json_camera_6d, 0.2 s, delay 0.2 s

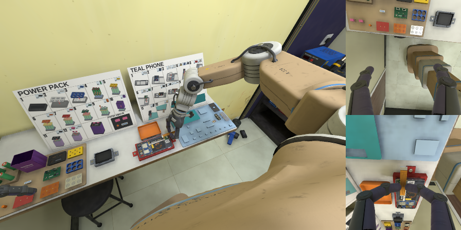R -15 94 674, -28 70 65, 38 71 -60, 6, tips 0 -12 130, 0 11 131. L -423 220 315, 0 65 76, 86 -39 33, 126, tips 0 75 146, 0 -74 147. Base. Head -30 50. Camera 619, 0 -64 -77
{"right": {"position": [-0.015, 0.094, 0.674], "rotation": [0.880, -0.078, 0.469, 0.381, 0.706, -0.597], "gripper": 0.006, "thumb": [0.000, -0.012, 0.130], "index": [0.000, 0.011, 0.131]}, "left": {"position": [-0.423, 0.220, 0.315], "rotation": [-0.507, -0.659, 0.556, 0.862, -0.387, 0.328], "gripper": 0.126, "thumb": [0.000, 0.075, 0.146], "index": [0.000, -0.074, 0.147]}, "base": [0.000, 0.000, 0.000], "head": [-0.532, 0.868]}

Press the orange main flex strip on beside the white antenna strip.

{"right": {"position": [-0.083, 0.120, 0.671], "rotation": [0.879, -0.076, 0.471, 0.380, 0.708, -0.595], "gripper": 0.000, "thumb": [0.000, -0.011, 0.129], "index": [0.000, 0.007, 0.129]}, "left": {"position": [-0.424, 0.221, 0.315], "rotation": [-0.507, -0.658, 0.557, 0.862, -0.388, 0.327], "gripper": 0.126, "thumb": [0.000, 0.075, 0.146], "index": [0.000, -0.074, 0.147]}, "base": [0.000, 0.000, 0.000], "head": [-0.531, 0.868]}
